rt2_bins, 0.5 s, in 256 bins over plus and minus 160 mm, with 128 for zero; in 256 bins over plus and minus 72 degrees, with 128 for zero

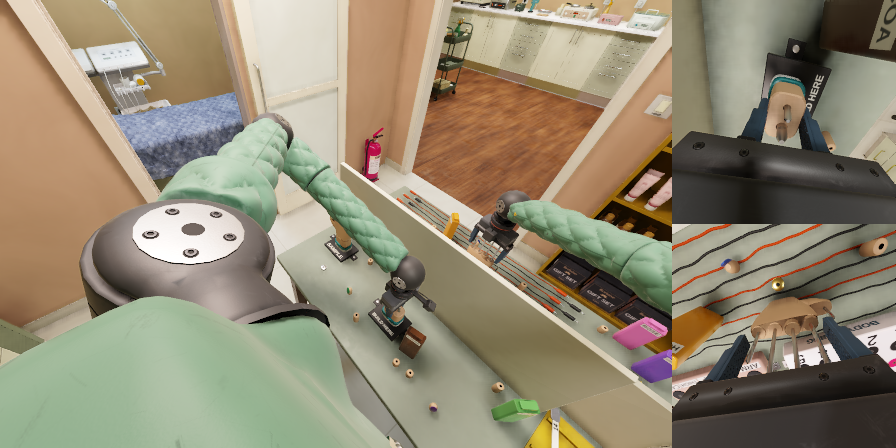R 875 221 934, 0 0 -100, -11 -99 0, 98. L 488 267 882, 0 0 -100, -100 0 0, 38. Base. Head 53 46. Camera 115 72 1675, 41 55 -73, 80 -60 -1

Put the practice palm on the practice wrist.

0 128 128 129 129 128 128 97 128 128 128 128 128 128 123 128 128 128 128 128
